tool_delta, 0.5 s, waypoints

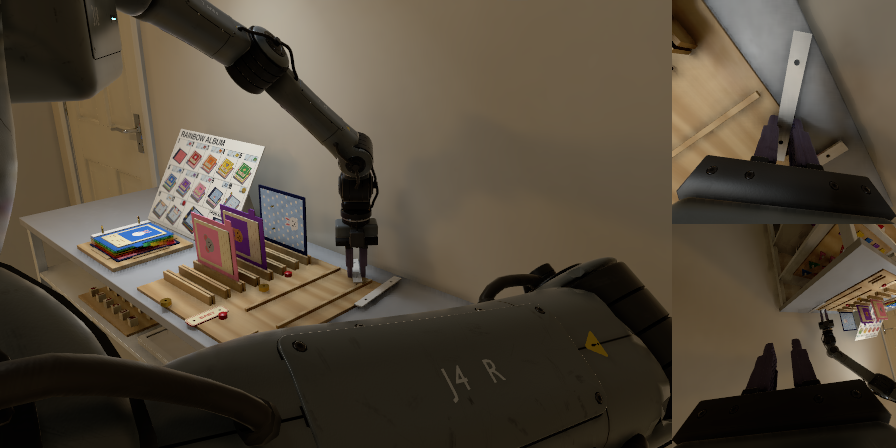R 182 309 466, 15 50 86, -98 0 17, 23. L 40 533 1151, 0 100 2, 100 -1 2, 19. Base. Camera 555, 0 34 94, 100 1 0

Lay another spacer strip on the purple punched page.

R500500500 L489495462500500500496 B500500500
